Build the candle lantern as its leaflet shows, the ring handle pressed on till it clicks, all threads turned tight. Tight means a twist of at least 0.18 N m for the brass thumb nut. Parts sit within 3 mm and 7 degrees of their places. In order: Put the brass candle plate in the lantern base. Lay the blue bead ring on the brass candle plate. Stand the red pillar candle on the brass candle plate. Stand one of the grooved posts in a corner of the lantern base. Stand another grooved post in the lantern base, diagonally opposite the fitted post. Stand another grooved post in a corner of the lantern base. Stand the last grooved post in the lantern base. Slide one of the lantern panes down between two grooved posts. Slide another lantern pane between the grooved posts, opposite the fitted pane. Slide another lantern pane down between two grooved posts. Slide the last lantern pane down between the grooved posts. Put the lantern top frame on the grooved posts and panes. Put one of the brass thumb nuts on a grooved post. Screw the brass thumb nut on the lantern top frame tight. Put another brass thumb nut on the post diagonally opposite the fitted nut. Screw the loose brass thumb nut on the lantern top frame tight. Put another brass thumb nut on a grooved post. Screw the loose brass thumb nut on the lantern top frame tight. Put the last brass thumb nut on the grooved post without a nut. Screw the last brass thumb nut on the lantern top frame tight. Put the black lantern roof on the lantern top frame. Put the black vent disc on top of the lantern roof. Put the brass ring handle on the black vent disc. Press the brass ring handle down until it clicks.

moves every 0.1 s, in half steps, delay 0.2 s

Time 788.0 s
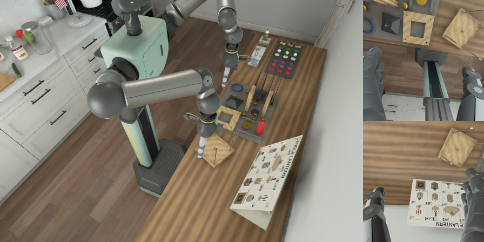C552 R511691371499600500542500591126t500425645i523574647m500574647r477574647e441602354 L548695472499600501458500409126t500576645i523426647m500426647r477426647e541604544

R463498488500510500500e470490499 L515524496500478500500t500494500i500506500m500506500r500506500e506506485
R444498476500516500500e450492493 L523538490500466500500t500491500i500509500m500509500r500509500e516522480
R433498471500522500500e438492493 L530552487500454500500t500490500i500510500m500510500r500510500e525534476
R429498468500524500500e432488499 L540564486500444498500t500490500i500510500m500510500r500510500
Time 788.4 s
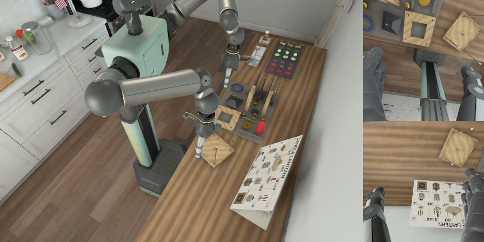C552 R509691371499600500545500589126t500425645i523574647m500574647r477574647e438601354 L550698472499600500466500406126t500573645i523429647m500429647r477429647e541604543

R427500470500524500500e430494499 L546572487500438498500t500492500i500511500m500511500r500511500
R427498472500524500500e430498499 L548574487498436498500t500493500i500511500m500511500r500511500
R427498472498524500500e431494505 L547574489498436498500t500494500i500511500m500511500r500511500
R425498470498524500500e432490513 L547576489498436500500t500494500i500511500m500511500r500511500
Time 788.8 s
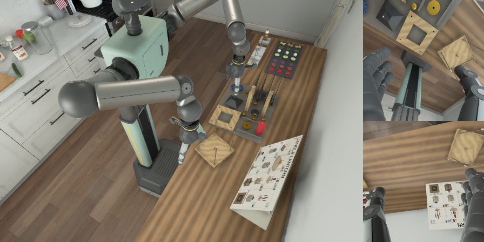C552 R494691364500600500560500580126t500425645i523574647m500574647r477574647e422600352 L558711469499600501505501400103t500562645i523441647m500441647r477441647e546613537

R427498470500522502500e436490517 L546572487498438500500t500493500i500504500m500504500r500504500
R425498470500524502500e437488524 L548574487500436498500t500492499i500504500m500504500r500504500
R429498472500524500500e440496520 L546570487500436498500t500491499i500503500m500503500r500503500
R427498470500524500500e439494524 L548574487498436498500t500498500
